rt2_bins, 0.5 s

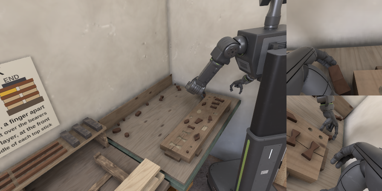R 269 -9 154, 4 2 -100, 86 50 4, 50, tips 13 8 104, 20 70 105, 5 71 106, -9 34 56, -18 33 50. L 462 155 37, -25 -51 -82, -90 44 0, 70, tips 13 2 105, 20 -81 106, 5 -81 105, -8 -34 55, -18 -33 50. Base. Camera -843 743 837, 88 -3 -47, -10 -99 -11

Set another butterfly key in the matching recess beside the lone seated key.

0 128 128 128 128 128 128 95 128 128 128 128 128 128 128 128 128 128 128 128 128 128 128 128 128 127 128 128 128 82 128 121 128 128 134 128 128 135 128 128 128 128 128 128 128 128 128 128
